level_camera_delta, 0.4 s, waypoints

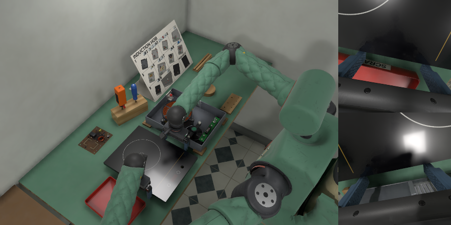R 37 1252 905, 0 100 0, -83 0 56, 110. L -130 1253 655, 0 100 0, 83 0 -56, 109. Base. Camera 1289, 0 75 66, 100 0 0

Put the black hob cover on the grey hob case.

R494499491500500500501 L506499509 B500500500
